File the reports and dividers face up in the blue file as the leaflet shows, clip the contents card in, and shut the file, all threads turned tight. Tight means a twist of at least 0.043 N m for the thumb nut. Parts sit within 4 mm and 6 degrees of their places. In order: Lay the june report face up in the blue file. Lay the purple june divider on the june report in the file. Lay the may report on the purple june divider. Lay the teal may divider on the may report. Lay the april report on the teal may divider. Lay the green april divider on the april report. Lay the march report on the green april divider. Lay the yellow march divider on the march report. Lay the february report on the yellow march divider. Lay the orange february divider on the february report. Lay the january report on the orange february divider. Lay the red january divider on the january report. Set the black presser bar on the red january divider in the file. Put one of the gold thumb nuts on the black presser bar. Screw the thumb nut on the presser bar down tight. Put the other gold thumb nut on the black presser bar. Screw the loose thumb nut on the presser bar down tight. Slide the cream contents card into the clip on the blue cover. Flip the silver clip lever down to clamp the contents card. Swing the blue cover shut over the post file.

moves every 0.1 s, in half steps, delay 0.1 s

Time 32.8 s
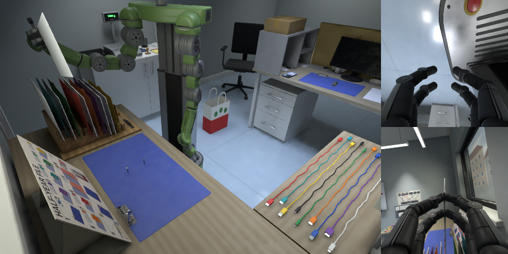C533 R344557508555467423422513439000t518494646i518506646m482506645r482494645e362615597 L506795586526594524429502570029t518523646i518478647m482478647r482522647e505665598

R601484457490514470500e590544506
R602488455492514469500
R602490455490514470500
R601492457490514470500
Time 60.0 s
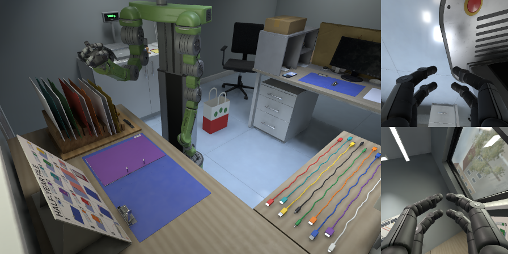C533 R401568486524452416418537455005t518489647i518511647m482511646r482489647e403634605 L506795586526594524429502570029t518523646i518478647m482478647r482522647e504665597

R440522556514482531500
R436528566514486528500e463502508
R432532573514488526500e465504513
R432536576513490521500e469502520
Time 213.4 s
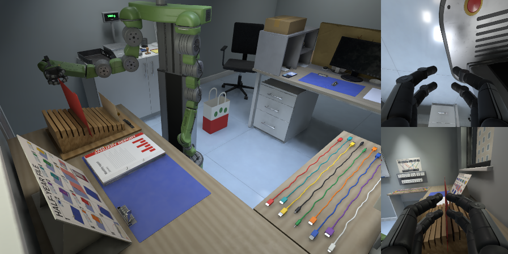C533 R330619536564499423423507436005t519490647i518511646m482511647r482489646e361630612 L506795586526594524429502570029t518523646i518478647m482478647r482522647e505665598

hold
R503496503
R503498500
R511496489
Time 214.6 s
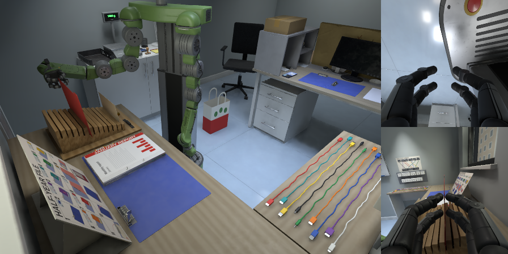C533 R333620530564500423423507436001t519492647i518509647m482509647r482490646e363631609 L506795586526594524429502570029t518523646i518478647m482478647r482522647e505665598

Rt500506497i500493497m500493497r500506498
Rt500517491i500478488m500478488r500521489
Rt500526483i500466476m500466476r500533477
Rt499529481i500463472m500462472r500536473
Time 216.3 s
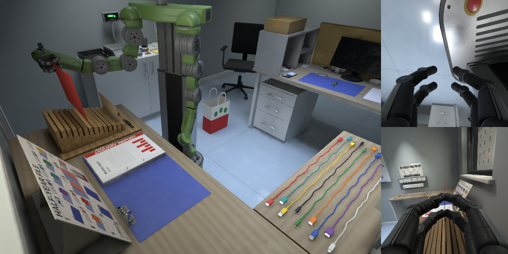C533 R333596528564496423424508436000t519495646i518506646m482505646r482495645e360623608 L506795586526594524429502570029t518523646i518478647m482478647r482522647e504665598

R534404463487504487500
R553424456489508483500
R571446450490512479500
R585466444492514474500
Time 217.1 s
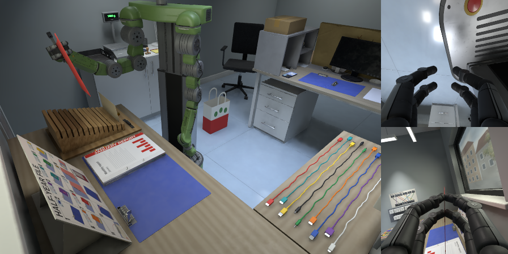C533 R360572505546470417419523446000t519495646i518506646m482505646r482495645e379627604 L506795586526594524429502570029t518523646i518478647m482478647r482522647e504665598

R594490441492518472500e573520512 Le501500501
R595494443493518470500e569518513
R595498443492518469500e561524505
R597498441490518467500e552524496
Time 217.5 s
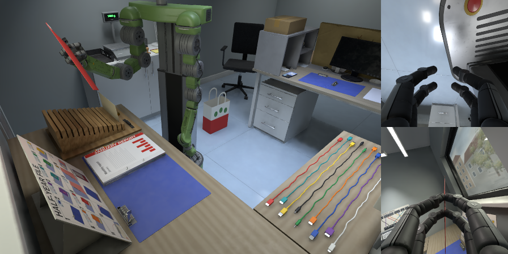C533 R380570492528457414419538455000t519495646i518506646m482505646r482495645e394632605 L506795586526594524429502570029t518523646i518478647m482478647r482522647e504665598

R595504443490520467500 Le500500497
R591514447493520467500
R587528457496520467500
R574548472496520467500
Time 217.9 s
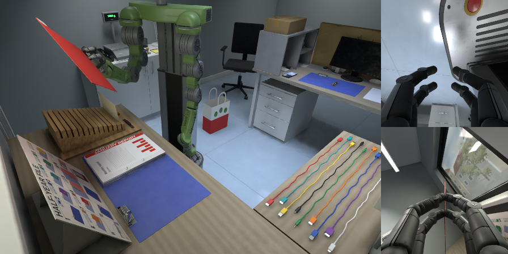C533 R399572480504449414424554464000t519495646i518506646m482505646r482495645e405636603 L506795586526594524429502570029t518523646i518478647m482478647r482522647e505665598

R562566486499522467500
R552584499503522469500
R544592510504522470500
R539596517503522472500
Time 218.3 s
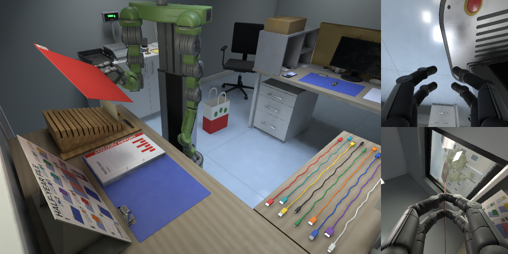C533 R411588477479451415434571476000t519495646i518506646m482505646r482495645e413647601 L507795586526594524429502570029t518523646i518478647m482478647r482522647e505665598

R539598520503520472500
R539598520503520472500
R539598520503520472500
R541596521503518475500
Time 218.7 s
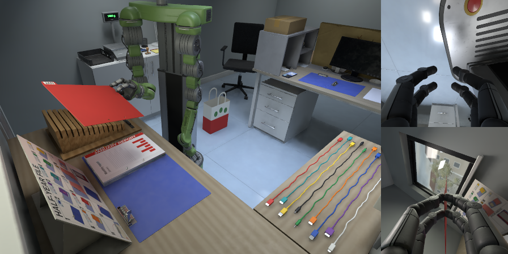C533 R419609481458460419446583487000t519495646i518506646m482505646r482495645e419653603 L507795586526594524429502570029t518523646i518478647m482478647r482522647e504665598

R542596523503518475500
R542596523504518476500
R542594523504518476500
R542594526503518477500
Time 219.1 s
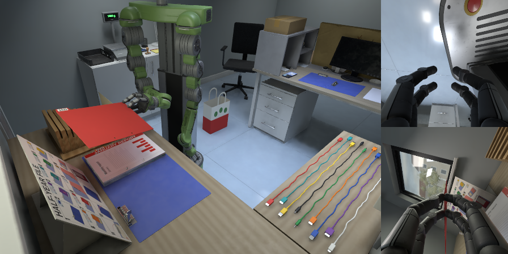C533 R429630486441471424461592495000t519495646i518506646m482505646r482495645e426654601 L507795586526594524429502570029t518523646i518478647m482478647r482522647e504665598

R544592527503516477500
R544590527503516477500
R544586527504516479500
R537572523503512483500
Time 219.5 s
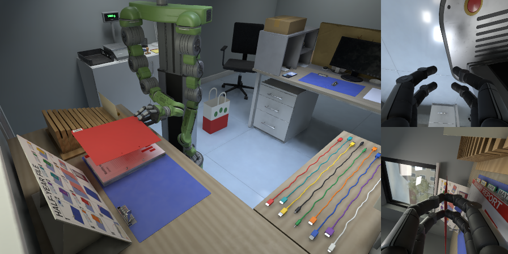C533 R438651492429483432476597501000t519495646i518505646m482505646r482495645e435652596 L507795586526594524429502570029t518523646i518478647m482478647r482522647e505665598

R525552517503508486500
R513526510
R503508506500502497500
hold
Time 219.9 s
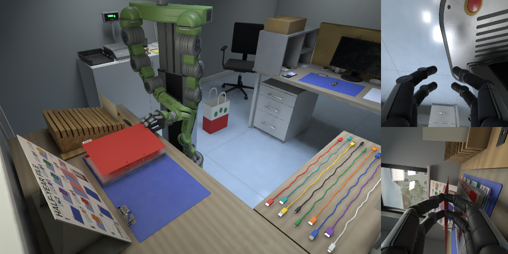C533 R443660495425490435483599504000t519495646i518505646m482505646r482495645e442649593 L507795586526594524429502570029t518523646i518478647m482478647r482522647e505665598

hold
hold
Rr500534477
R497498500
hold
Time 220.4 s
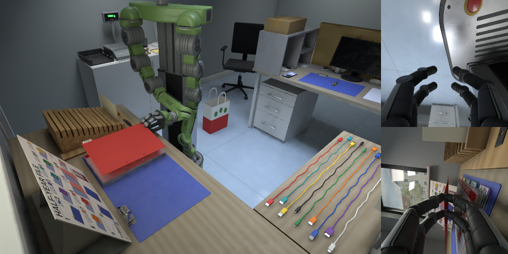C533 R443660495424490435483599504000t519495646i518505646m482505646r482495645e442649593 L507795586526594524429502570029t518523646i518478647m482478647r482522647e505665598

hold
R497500503
hold
hold
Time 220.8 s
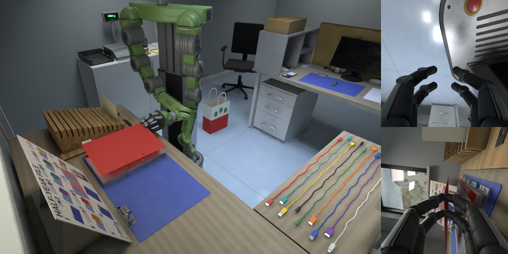C533 R443661495424490435483599504000t519495646i518505646m482505646r482495645e442649593 L507795586526594524429502570029t518523646i518478647m482478647r482522647e505665598

R497508503500500500500
R497520506501500499500
R496522507
R497514506503500500500
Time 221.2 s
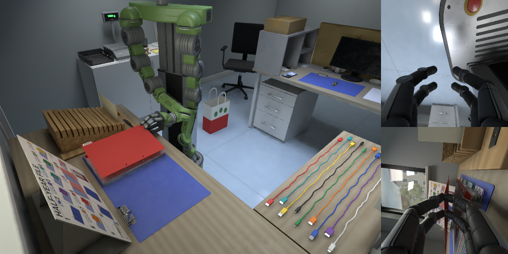C533 R442664495424491435484599505000t519495646i518505646m482505646r482495645e442649593 L507795586526594524429502570029t518523646i518478647m482478647r482522647e505665598

R497508503
R499502501503500503500
R500500500504500504500
R500498500506500506500
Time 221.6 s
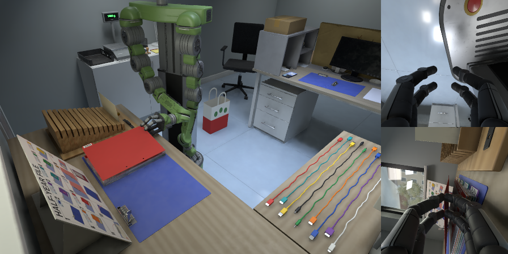C533 R442665495424492435483598507000t519495646i518505646m482505646r482495645e442649593 L507795586526594524429502570029t518523646i518478647m482478647r482522647e505665598

hold
hold
R499500501507504487500t500521488i500471481m500471481r500527483
R499500501514506475500t500507497i500489495m500489495r500510496
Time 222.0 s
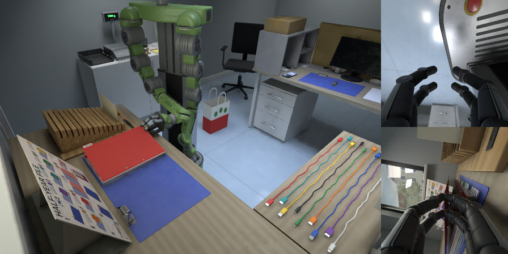C533 R442665495424493435482598510000t519495646i518505646m482505646r482494645e442649593 L507795586526594524429502570029t518523646i518478647m482478647r482522647e505665598

R500500503516504468500t500499500i500501500m500501500r500499500
R499504504516504468500t500499500m500501500
R497506503516506468500t500498500i500501500m500501500r500499500
R497508500516506468500t500498499i500501499m500501499r500498499
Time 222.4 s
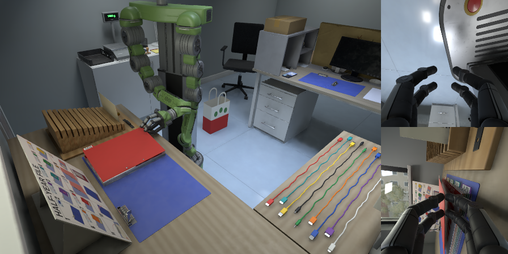C533 R442667496423518439505597522000t519493647i518508647m482507647r482492646e441648593 L507795586526594524429502570029t518523646i518478647m482478647r482522647e505665598

R496508501516506468500t500494499i500504499m500505499r500495499
R496508501516504470500t500497500i500502500m500503500r500497500
R497506503510502482500t500494501i500507500m500507501r500493501
Ri500506500m500505501r500496501
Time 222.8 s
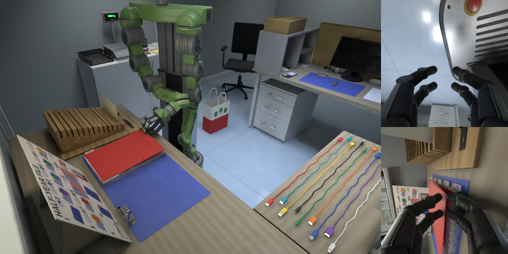C533 R442670496428541444527591532007t519489646i518512646m482510646r482489645e440646592 L507795586526594524429502570029t518523646i518478647m482478647r482522647e505665598

Rm500507501
Ri500503501m500508502
R499500501m500508502r500499500
R499500501i500500501m500508502
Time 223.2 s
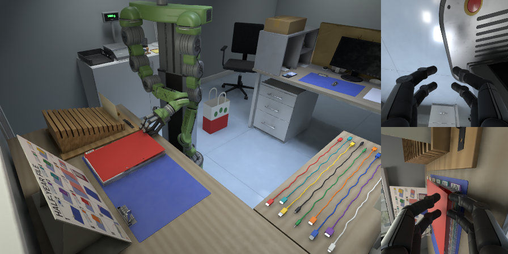C533 R442670496428542445528590533015t519485647i518516646m482512645r482485646e440646592 L507795586526594524429502570029t518523646i518478647m482478647r482522647e504665598

R503500506m500508502
R508500509m500508502
R515496516m500507502
R521492519i500499500m500500501
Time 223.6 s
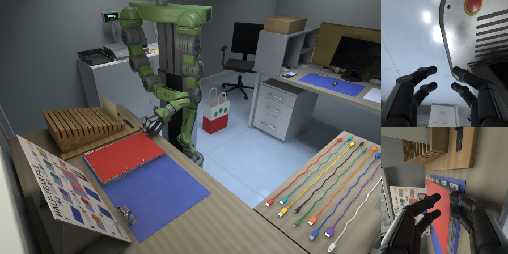C533 R443670497428542445528590533015t519485647i518516647m482519647r482485646e440646592 L507795586526594524429502570029t518523646i518478647m482478647r482522647e505665598

R515494516m500496500
Rm500495499
hold
hold
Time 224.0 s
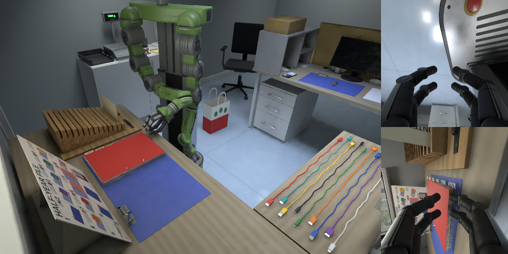C533 R446669499428542445528590533015t519485647i518516647m482517647r482485646e442646593 L507795586526594524429502570029t518523646i518478647m482478647r482522647e505665598

R499482501t500494500i500505500m500504500r500495501
R499466501t500489500i500510500m500510500r500489501
R499462501t500484500i500515500m500515500r500484500
R499468501t500483500i500518500m500518500r500482500
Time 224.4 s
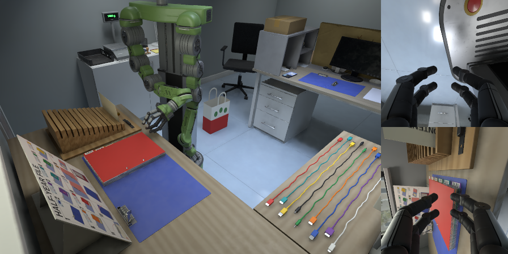C533 R446664499428542445528590533028t519478647i518521647m482521647r482479647e442645593 L507795586526594524429502570029t518523646i518478647m482478647r482522647e505665598

R499480501
hold
hold
hold
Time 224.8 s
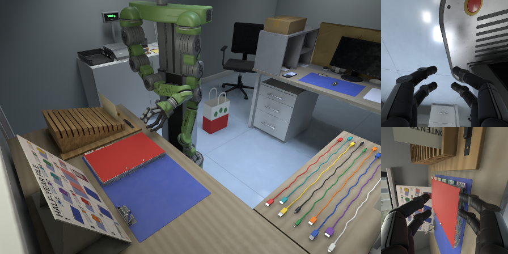C533 R446661499428542445528590533057t519464647i518537647m482536647r482464647e442644592 L507795586526594524429502570029t518523646i518478647m482478647r482522647e505665598

hold
B501503501
B502509502
B503516504
B504522506
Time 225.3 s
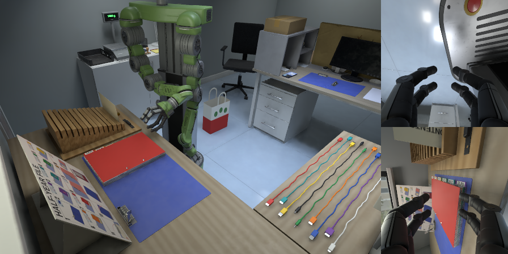C533 R447661498428542445528590532057t519463647i518537647m482537647r482463647e443644591 L508795585526594524429502570029t518523646i518478647m482478647r482522647e506665597

B506528508
B507534509
B508539511
B509544512
